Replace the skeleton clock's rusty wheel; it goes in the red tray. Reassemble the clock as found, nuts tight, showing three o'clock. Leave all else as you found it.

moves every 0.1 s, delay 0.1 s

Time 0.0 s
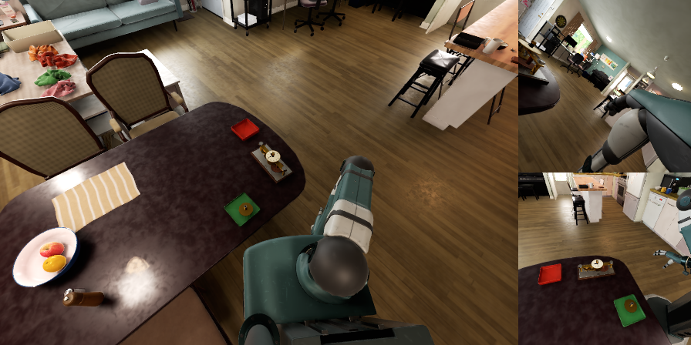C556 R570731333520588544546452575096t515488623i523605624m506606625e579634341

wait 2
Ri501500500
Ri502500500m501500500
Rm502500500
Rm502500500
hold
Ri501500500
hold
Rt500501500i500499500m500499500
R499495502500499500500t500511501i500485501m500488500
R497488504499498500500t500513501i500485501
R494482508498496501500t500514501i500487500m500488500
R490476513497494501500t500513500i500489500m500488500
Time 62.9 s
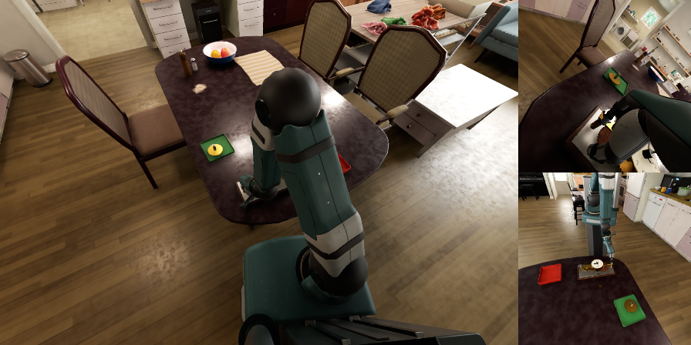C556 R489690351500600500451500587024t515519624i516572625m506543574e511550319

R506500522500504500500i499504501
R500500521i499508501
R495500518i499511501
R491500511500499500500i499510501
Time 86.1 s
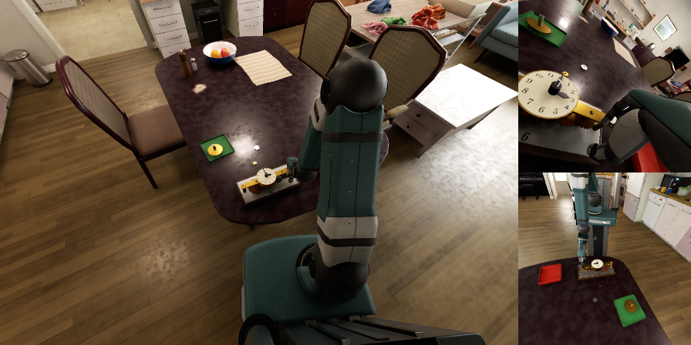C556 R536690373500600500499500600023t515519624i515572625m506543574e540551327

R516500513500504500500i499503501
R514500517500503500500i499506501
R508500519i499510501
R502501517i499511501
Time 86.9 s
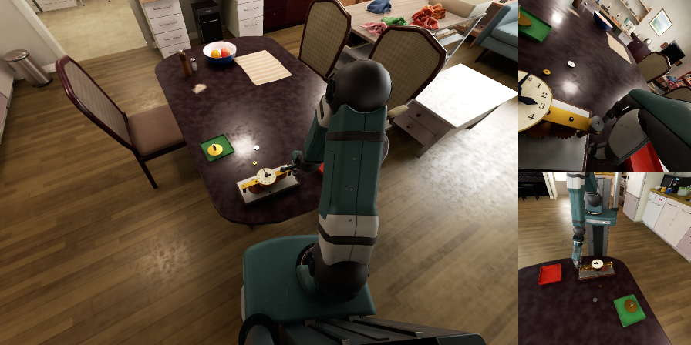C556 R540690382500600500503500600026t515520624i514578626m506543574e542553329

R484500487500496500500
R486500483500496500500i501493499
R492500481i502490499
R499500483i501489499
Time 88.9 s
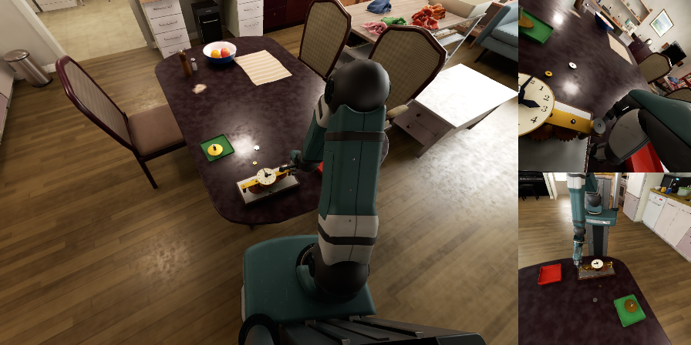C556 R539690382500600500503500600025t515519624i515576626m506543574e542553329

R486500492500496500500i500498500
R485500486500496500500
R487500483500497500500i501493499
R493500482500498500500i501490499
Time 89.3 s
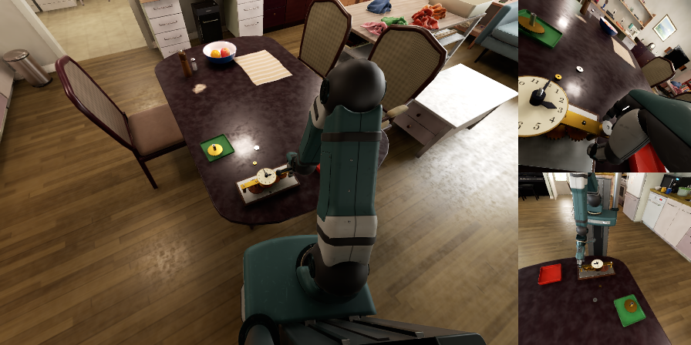C556 R535690378500600500498500600029t515519624i514582626m506543574e540552328

R499500483i501489499
R506500489500502500500i500492499
R512500495500503500500i500500501
R516500503500504500500i499503500
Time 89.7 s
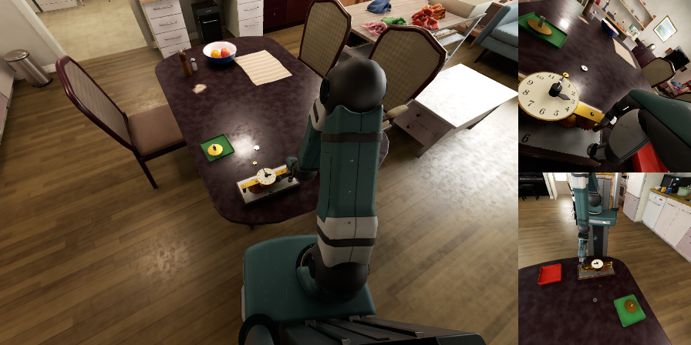C556 R535690373500600500499500600023t515519624i516570625m506543574e539551327

R517500508499505500500
R516500513500504500500
R514500517500503500500i499507501
R508500518500502500500i499509501
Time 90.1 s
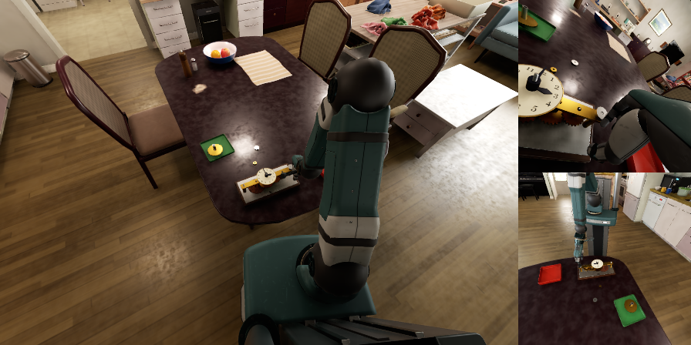C556 R541690376500600500505500600021t515520624i515567624m506543574e542551328

R501501516i499510501
R494500510500498500500i500504500
R489499505500497500500i500499500
R485500498500496500500
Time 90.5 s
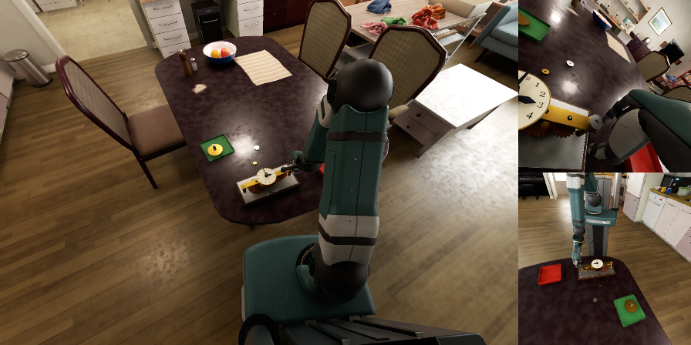C556 R541690382500600500504500600026t515520624i515577625m506543574e543552329

R483500492500495500500
R484500487500496500500i501497500
R486500483500497500500i501493500
R492501481i501490500
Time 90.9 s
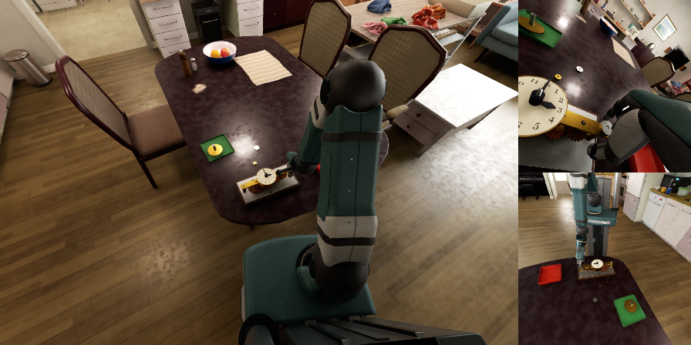C556 R535690379500600500498500600028t515520624i514582625m506543574e540552328

R499500483i501489499
R506500489500502500500i501492499
R512500495500503500500i500499500
R516500502500504500500i499503500
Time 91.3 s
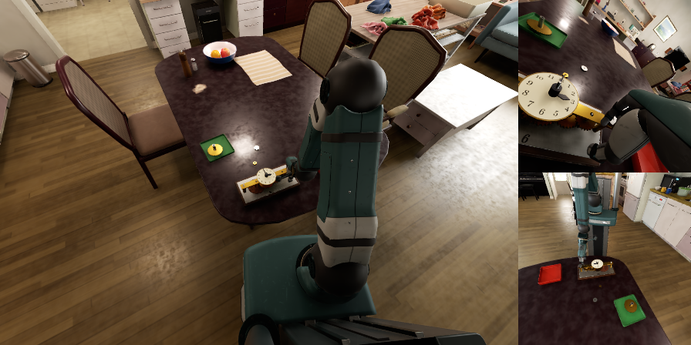C556 R535690373500600500499500600023t515519624i516571625m506543574e539551327

R518500508500505500500
R516500513500504500500
R513500517500503500500i499506501
R508500518i499509502
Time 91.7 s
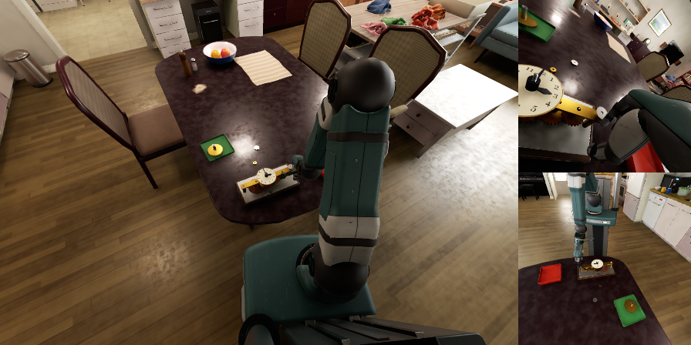C556 R541690376500600500505500600021t515520624i515568624m506543574e542551328

R501500517i499510502
R494500511500498500500i500505501
R489500504500497500500i500499500
R485500497500496500500
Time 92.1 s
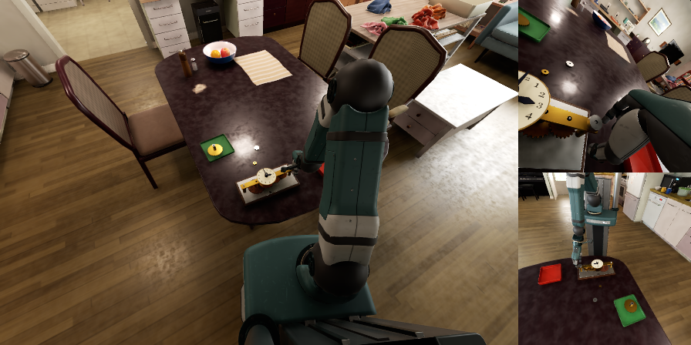C556 R541690382500600500504500600026t515520624i515578626m506543574e543552329

R483500492500496500500i500497499
R484500487500496500500
R486500483500496500500i501493499
R492500482i502489499
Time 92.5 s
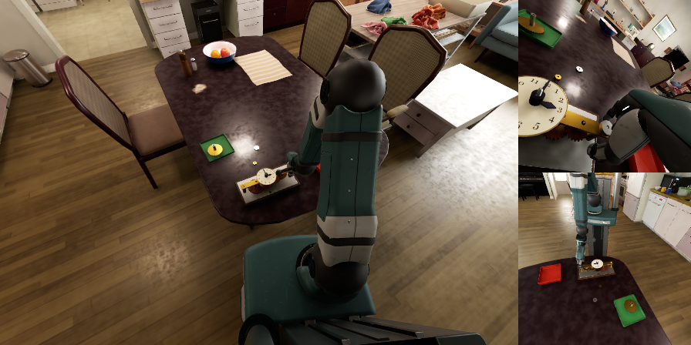C556 R535690378500600501498499600029t515520624i514583626m506543574e539552328

R499500484i501488499
R507500489499502500500
R512500495499504500500i500500501
R515500502500505500500i499503500
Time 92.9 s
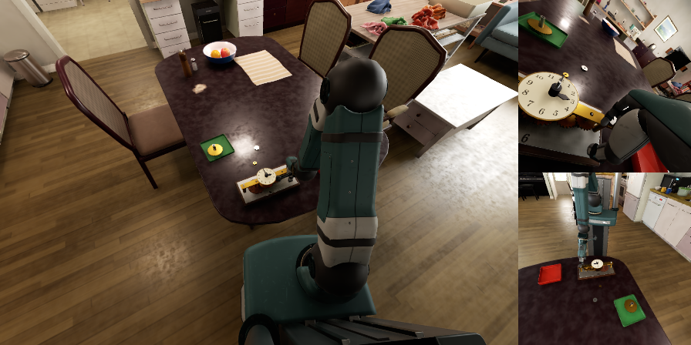C556 R535690373500600500499500600023t515519624i516571625m506543574e539551327

R517500508500505500500i499503500
R516500513500504500500i499504500
R514500517500503500500i499507501
R508500518i499510502
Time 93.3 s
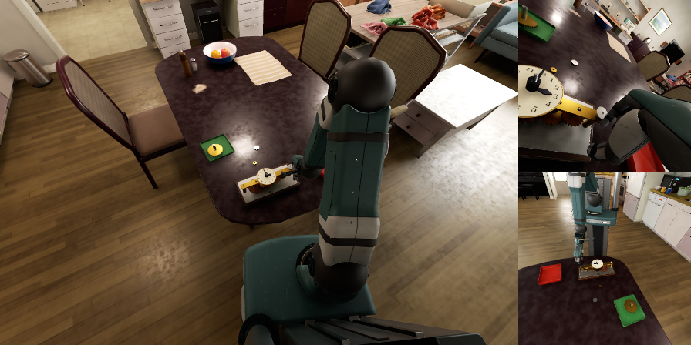C556 R541690376500600500505500600021t515520624i515568624m506543574e542551328

R501501516i500508501
R494500510500498500500i500502500
R489500504500497500500i500498500
R485500498500496500500
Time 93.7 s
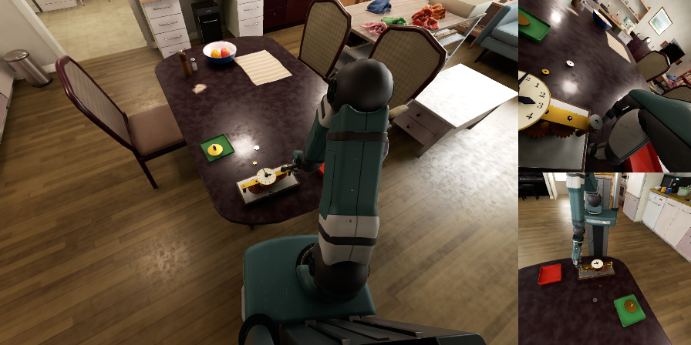C556 R541690382500600500504500600026t515520624i515577626m506543574e543552329

R483500493501496500500i500498500
R484500487500496500500
R487500482500496500500i501494499
R493500481i500491499
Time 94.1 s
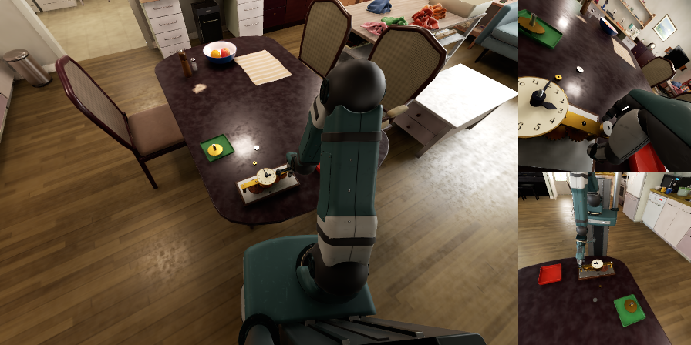C556 R534690378500600500498500600027t515520624i515580626m506543574e540552328

R500499485500500500500i500494499
R506500491500502500500i500499500
R511500495499503500500i500501500
R516500502499505500500
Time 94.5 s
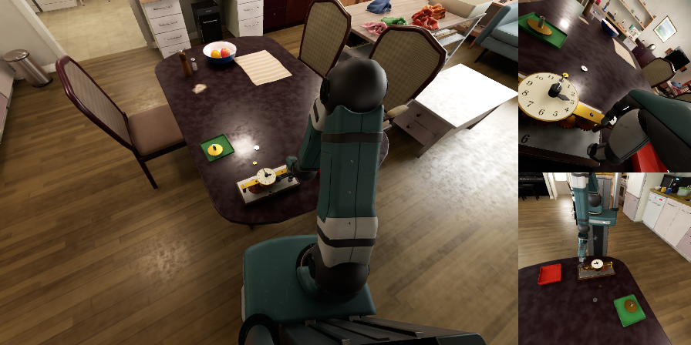C556 R535690373500600500499500600024t515519624i515573625m506543574e539551327

R518500508500505500500i500501500
R516500513500504500500
R513501517500503500500i499506501
R507501518i499508501
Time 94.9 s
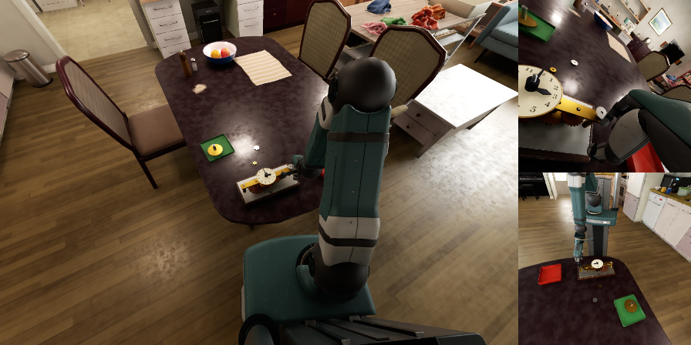C556 R541689376500600500505500600022t515519624i516569624m506543574e542551327

R501501516i499507501
R491500515502497500500i500502500
R485500514503496500500i500499500
R488500509502497500500
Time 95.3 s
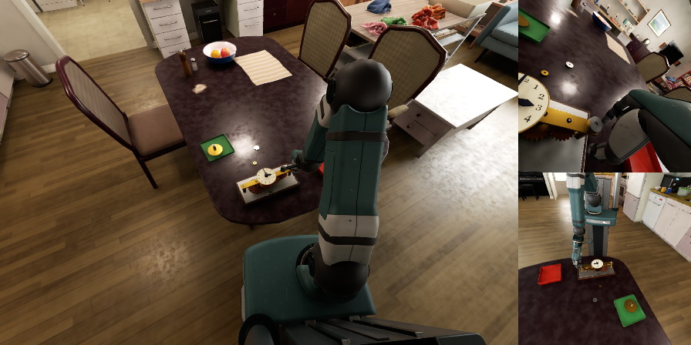C556 R540690383500600501503499600026t515520624i515577625m506543574e542553329

Ri500498500
hold
hold
Rt500505500i500494500
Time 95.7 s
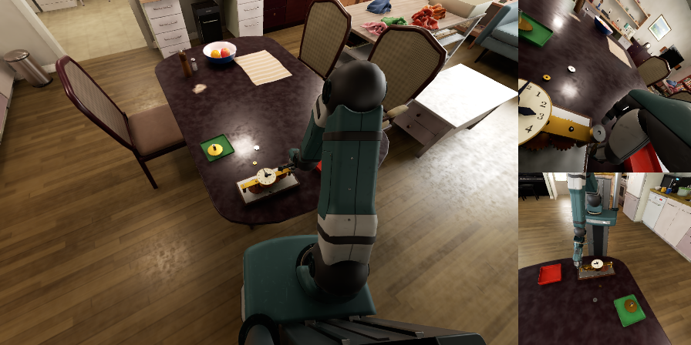C556 R538690385500600503502497600025t515520624i515575625m506543574e541553330

Rt500511500i500488500
Rt500511500i500488500
Rt500510500i500494500
Rt501500499
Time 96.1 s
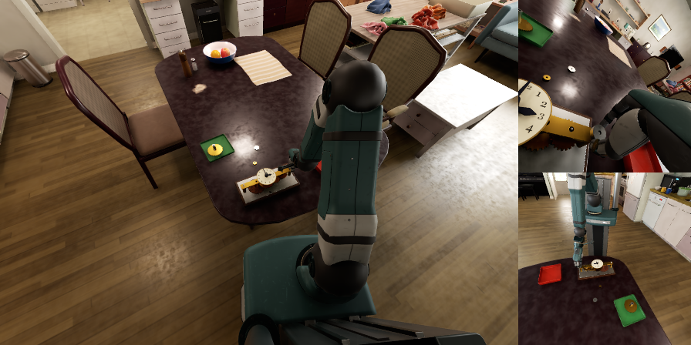C556 R538690385500600503502497600013t515527625i515566626m506543574e541553330

Rt501504498i501494498m500500499
Rt501508498i502490497m500500497
Rt501510498i502490497
Rt501511497i502490497m500500497
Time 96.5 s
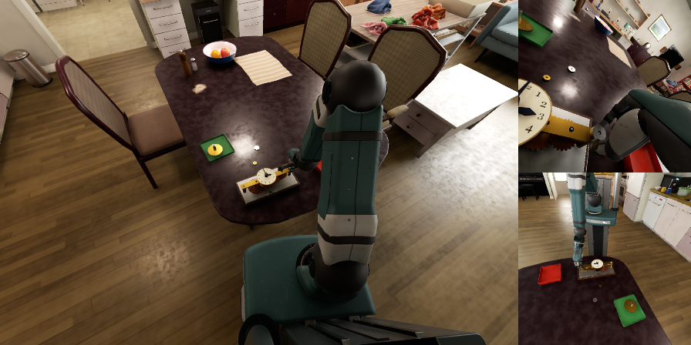C556 R538690385500600503502497600013t515527624i515565625m506543572e541553330

R500497500m500500497
R500496500m500500497
R500497500t501510498m500500497
hold
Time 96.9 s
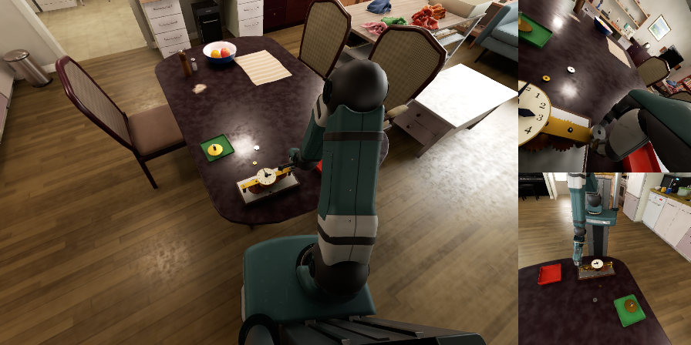C556 R538689385500600503502497600012t515527624i516565625m507543569e541553329

R500499500m500500497
hold
R500499500m500500497
R500493500
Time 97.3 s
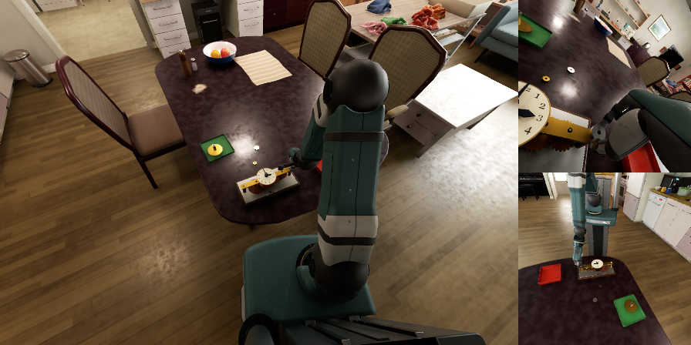C556 R538688385500600503502497600012t515527624i516564625m507544566e541552329

R499487502
R498486510m500501498
R497491521500499500500
R496499533
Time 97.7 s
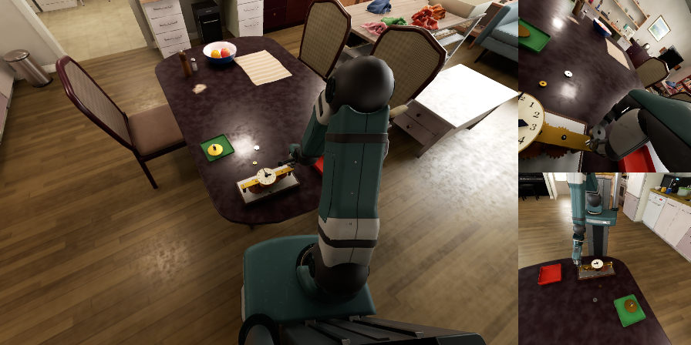C556 R538684388500600503502497600013t515527624i516564625m507544563e541550326

R496507540500499500500
R495514543500499500500i500491498m500501500
R494517544i501490498
R494519544501499500500
